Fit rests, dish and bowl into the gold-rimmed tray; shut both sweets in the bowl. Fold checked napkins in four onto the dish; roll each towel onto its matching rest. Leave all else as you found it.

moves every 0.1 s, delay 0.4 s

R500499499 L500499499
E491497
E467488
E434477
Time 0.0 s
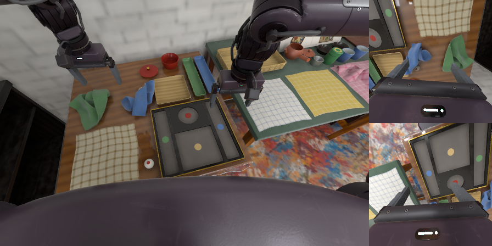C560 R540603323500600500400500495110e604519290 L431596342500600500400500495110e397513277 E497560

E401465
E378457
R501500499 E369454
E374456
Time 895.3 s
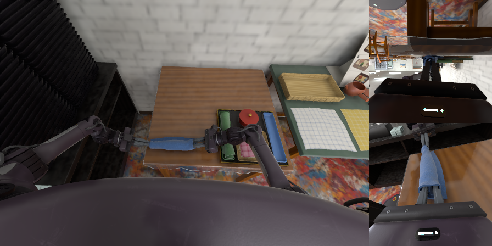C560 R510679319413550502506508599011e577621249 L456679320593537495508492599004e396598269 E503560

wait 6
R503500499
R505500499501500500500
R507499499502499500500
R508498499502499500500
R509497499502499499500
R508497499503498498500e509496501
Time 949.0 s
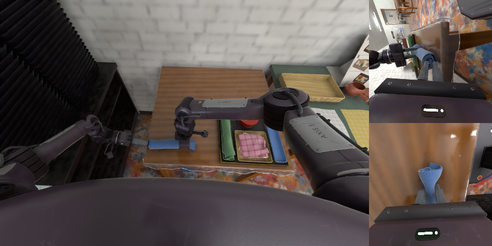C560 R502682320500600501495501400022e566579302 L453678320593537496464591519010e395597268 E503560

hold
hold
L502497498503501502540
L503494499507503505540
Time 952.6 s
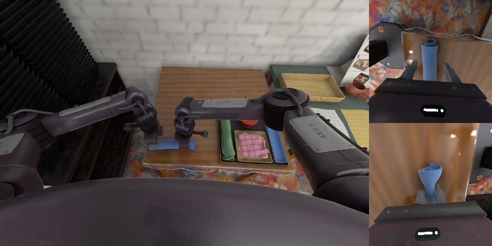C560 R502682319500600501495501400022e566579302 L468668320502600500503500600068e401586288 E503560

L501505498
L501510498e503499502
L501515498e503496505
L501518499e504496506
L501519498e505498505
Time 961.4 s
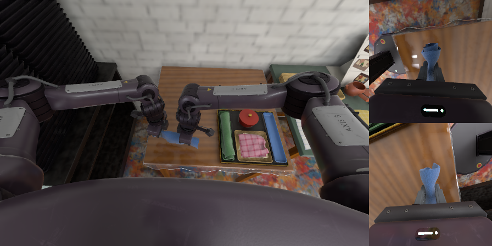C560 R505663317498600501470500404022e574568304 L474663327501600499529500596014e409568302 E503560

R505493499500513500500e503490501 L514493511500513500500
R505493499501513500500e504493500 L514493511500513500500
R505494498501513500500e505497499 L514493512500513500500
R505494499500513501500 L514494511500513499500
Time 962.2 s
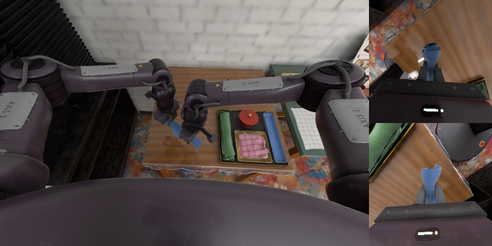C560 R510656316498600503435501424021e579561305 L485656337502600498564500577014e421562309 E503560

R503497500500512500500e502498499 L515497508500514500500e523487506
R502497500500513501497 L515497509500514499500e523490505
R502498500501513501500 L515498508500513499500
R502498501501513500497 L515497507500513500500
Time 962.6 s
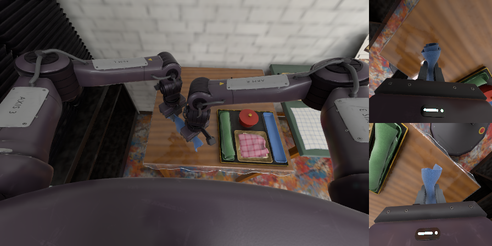C560 R511654316498600504421501438021e580559304 L491654342502600497578500562014e428560311 E503560

R502498501500513500500 L514498507500513500500
R501498501500513500500 L514498507500513500500
R500499501500514500500 L514498506500513500500
R499499501500513500500 L514498504500513500500
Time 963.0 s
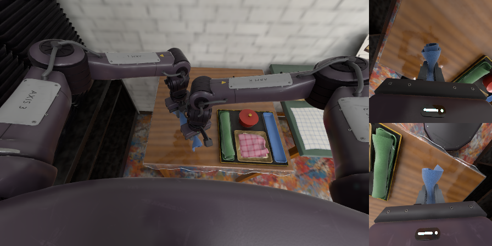C560 R512653317497600505411500455017e582559304 L497653346502600496589500545014e437556313 E503560

R499499501500513500500 L514499504500513500500
R499499501500513500500 L514499504501513500500
R499500501501513500500 L513499503501513500500
R499500501501513500500 L513499503500513500500
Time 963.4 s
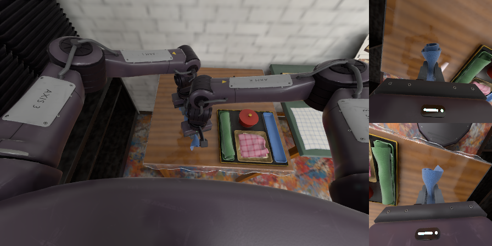C560 R512653318499600505403500474016e582560304 L504653350501600495597500526014e447555314 E503560

R499499501500510500500 L510499502500511500500
R499499500500507500500 L507499502500507499500
R499499499500504500500
L500499499500501500500
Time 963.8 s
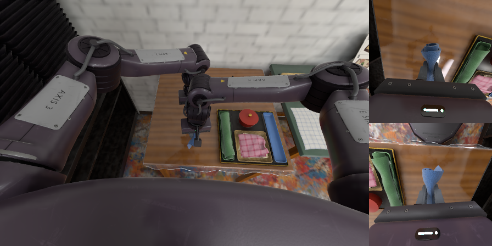C560 R512653319500600506400500493016e581561304 L510652352500600495600500507014e456554313 E503560

hold
hold
hold
hold
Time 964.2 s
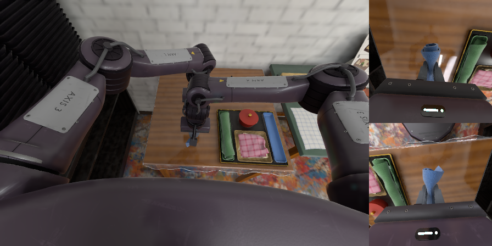C560 R512653319500600506400500505016e580562304 L513652353500600495600500496014e460554312 E503560

hold
B500498500
B500493500
B500485500
B500476500
B500468500
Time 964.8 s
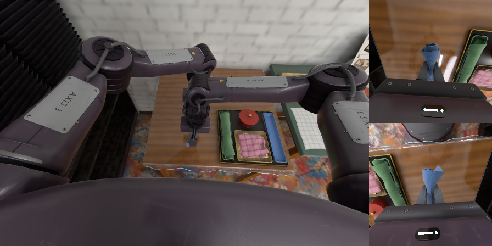C560 R512653319500600506400500505016e580562304 L514652353500600495600500495014e461554312 E503560

B500462501
B500456501
B500451501
B501446500
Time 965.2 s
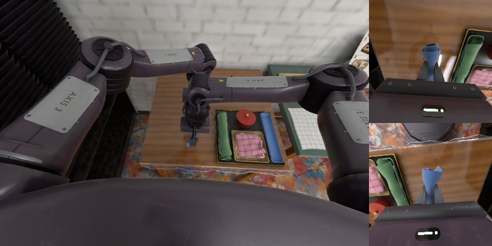C560 R513653319501600506400500505016e582562304 L514652353500600495600500495014e463554312 E503560

B501442500
B500438501
B500436501
L500499498 B500436501
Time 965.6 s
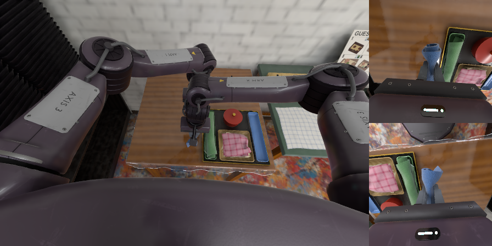C560 R512653319500600506400500505016e581562304 L514652353500600495600500495014e461554312 E503560

B500436500
B500438500
B501440501
B501443501
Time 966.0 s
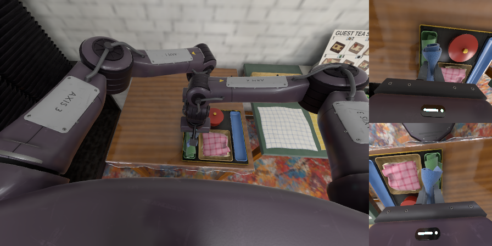C560 R512653319500600506400500505016e581562304 L514652353500600495600500495014e461554312 E503560

B500447501
B500453500
B500458500
B500464500
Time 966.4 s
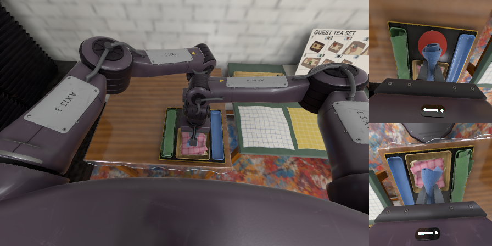C560 R512653319500600506400500505016e580562304 L513652353500600495600500495014e461554312 E503560

B500471501
B500480501
B500488500
hold
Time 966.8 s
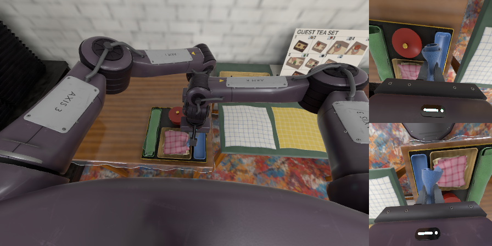C560 R511653319500600506400500505016e580562304 L513652353500600495600500495014e460554312 E503560

hold
hold
hold
hold
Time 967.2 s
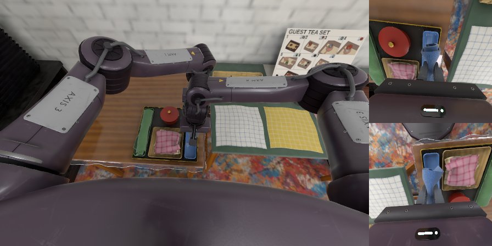C560 R511653319500600506400500505016e579562304 L513652353499600495600500495014e459554312 E503560

R500500499
R499504499e499506500 L499504499e503507499
R499512499e499513500 L498512499e503515499
R500520499e499519500 L499520499e504520499
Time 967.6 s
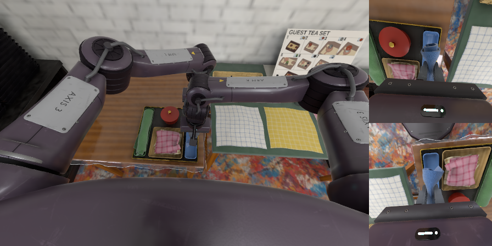C560 R512653319500600506400500505016e581562304 L514652353500600495600500495014e461554312 E503560

R500523499e499522500 L499522499e504523499
R500520499e499520500 L499519499e503522499
R499515499e500517500 L499515499e502518500
R499508499e500512501 L499508499e501513500
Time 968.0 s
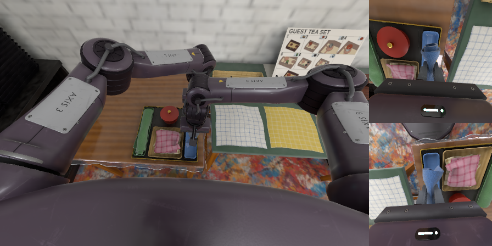C560 R512653319500600506400500505016e580563304 L513653353500600495600500495014e461555312 E503560

hold
hold
hold
hold
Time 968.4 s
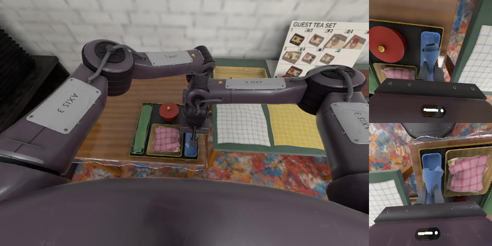C560 R512654319500600506400500505016e580563304 L513654353500600495600500495014e461555312 E503560

L500500498
R502502498 L501502498
R504504498 L503504498
R506506498 L506506498
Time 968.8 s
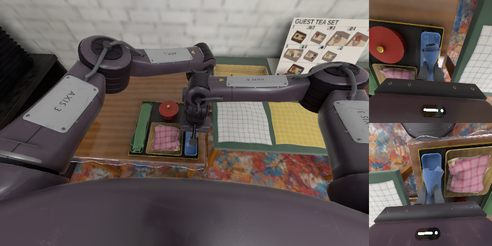C560 R512652319500600506400500505016e580562304 L513652353500600495600500495014e461554312 E503560

R507508497 L507508497
R507509497 L507509497
R507510497 L507510498
R506510498 L506510498
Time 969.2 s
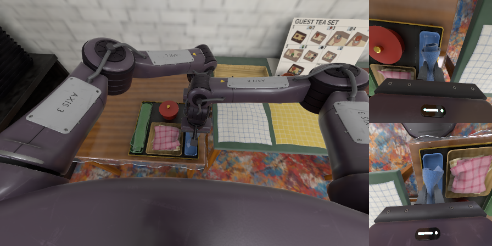C560 R513654319500600506400500505016e582562303 L515654353500600495600500495014e463555312 E503560

R504510498 L504510498
R503509499 L502508498
R502506499 L500506499
R500502499
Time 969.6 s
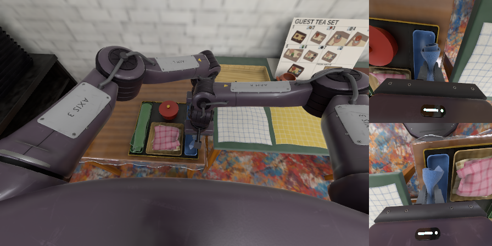C560 R516658318500600506400500505016e584564302 L518658352500600494600500495014e467558311 E503560

hold
L499499499
hold
hold
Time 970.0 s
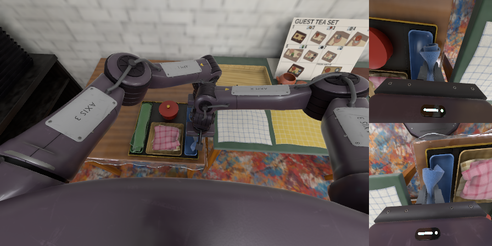C560 R517661318500600506400500505016e585566302 L519662352500600495600500495014e469561309 E503560

R499501499 L498500498
R498502499 L498502498
R497503499 L497503499
R497504499 L496503499
R496503499 L494502499
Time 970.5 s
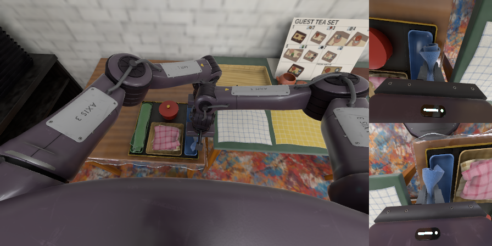C560 R517661318500600506400500505016e584566302 L519662352500600495600500495014e470561309 E503560

R494502499 L493502499
R493501499 L493501499
R494501499 L493501499
R494500499 L491501500
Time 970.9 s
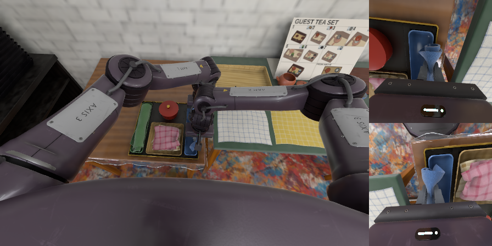C560 R517663319500600506400500505016e584567302 L519663352500600495600500495014e469562309 E503560

R493500500 L490501500
R492501500500500500500 L490502499
R491501499 L492502499
R492501499 L494501499
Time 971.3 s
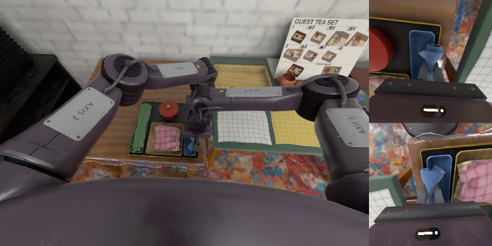C560 R514664319500600506400500505016e581568303 L517664352500600495600499495014e467562310 E503560

R494501499 L495501499
hold
R497500499
hold
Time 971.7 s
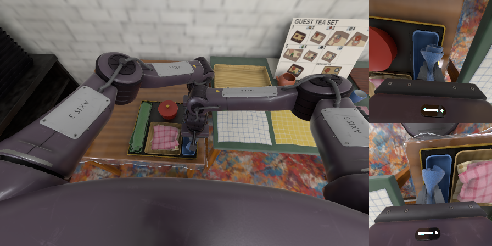C560 R512664319501600506400501505017e578569303 L514664353500600495600500495014e464562311 E503560

hold
R497499499 L499499499
R497497499 L499497499
R497495499 L499495499
R498493499 L499494499
R499493499 L498493498
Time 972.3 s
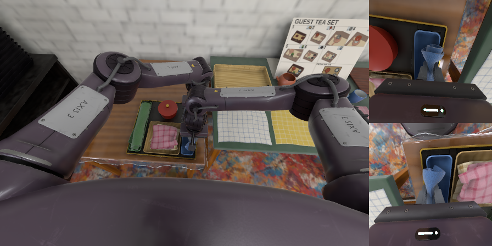C560 R511664319501600506400501505017e578569303 L513664353500600495600500495014e463561311 E503560

R499493499 L498493498
R496496499 L496495499500501500500
R494498499500501500500 L494498499
R493499499 L494499499
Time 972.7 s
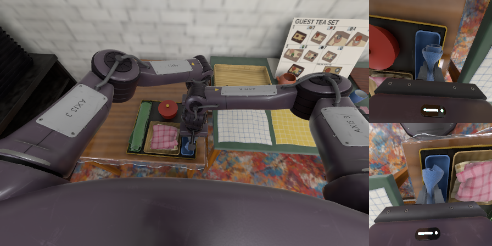C560 R511662319500600506400500505016e579568303 L513662352500600495600500495014e463560311 E503560

R492500499e492499502 L495499499
R493501499500501500500e492498502 L495500499500501500500
R494501499 L495501499
R495502499 L496503499
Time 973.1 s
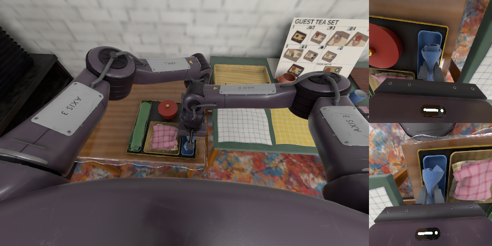C560 R509660319500600506400500505016e577567304 L511661352500600495600500495014e461559312 E503560

R497504499 L497504499
R499505499 L498504499
R499503499 L499503499
hold
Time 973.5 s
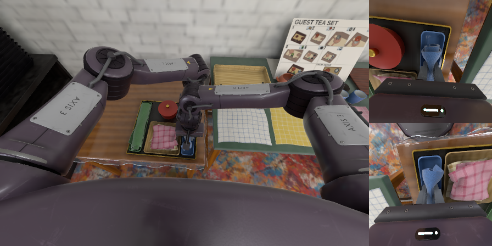C560 R506662319500600506400500506016e574567304 L509662353500600495600500494014e459559312 E503560

R500500499
hold
hold
hold
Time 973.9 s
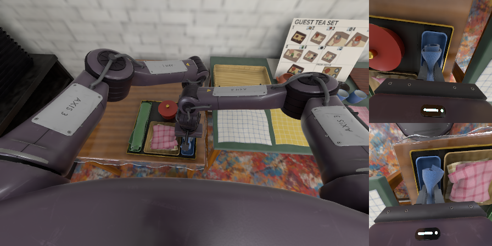C560 R506663319500600506400500506016e573569304 L509664353500600495600500494014e459560312 E503560

hold
R499499499 L498499499
L497499499
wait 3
R500500499 L500500499
R500502499 L500501499
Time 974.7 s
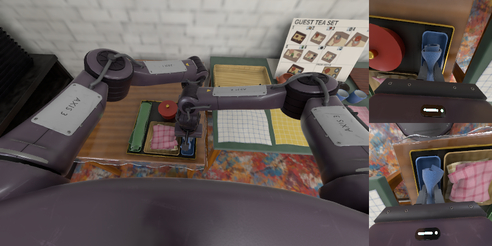C560 R506664319500600506400500506016e573569304 L508664353499600495600500494014e459560312 E503560

R501503499 L500503498
R501504499 L501504498
R501504499 L501504499
R500504499 L501503498
R500503498 L500502498
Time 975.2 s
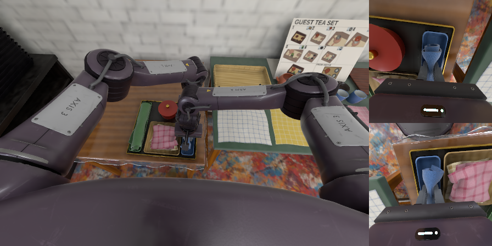C560 R506664319500600506400500506016e573569304 L508664353500600495600500494014e459561312 E503560

R500502498 L500502499
hold
hold
hold
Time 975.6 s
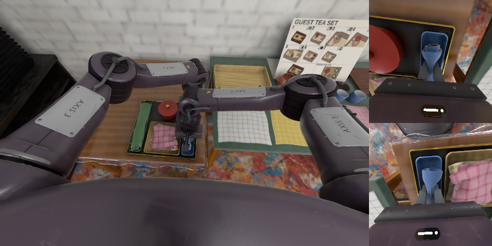C560 R506666319500600506400500506016e573570304 L509666353500600495600500494014e460562312 E503560

R500500499500500500511 L499499499500500500512
hold
hold
hold
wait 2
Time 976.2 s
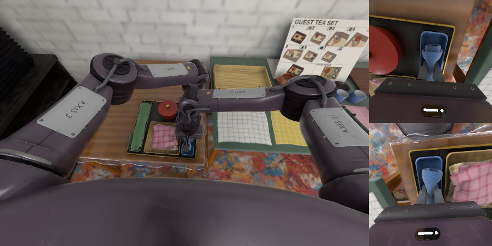C560 R506666319500600506400500506016e573570304 L509667353499600494600500494014e461563311 E503560

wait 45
L500500498
hold
R500500499
hold
hold
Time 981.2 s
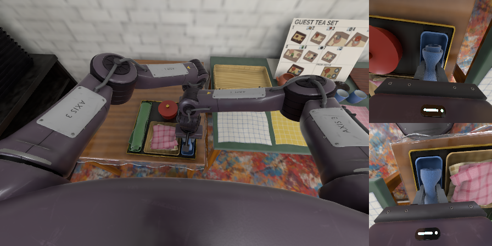C560 R506667319500600506400500506027e573570304 L509667353499600494600500494026e461563311 E503560

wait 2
R500498499 L500498499
R500496499 L500496499
R500495499 L499494499
R499495499 L499495499
L499497498
hold
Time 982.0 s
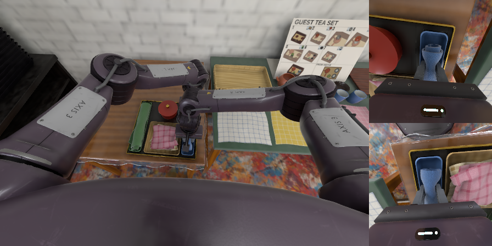C560 R506666319500600506400500506027e573570304 L509667353499600494600500494026e461563311 E503560

hold
hold
R500499499500500500533 L500499499500500500534
hold
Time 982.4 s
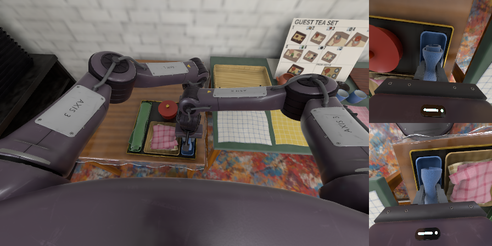C560 R506665319500600506400500506027e574570304 L509665353499600494600500494026e460562312 E503560

hold
hold
hold
hold
hold
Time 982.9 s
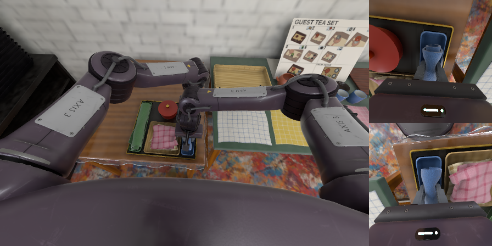C560 R506665319500600506400500506030e574570304 L509665353499600494600500494026e461562312 E503560

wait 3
L499498498
R500499499
hold
L499499499
hold
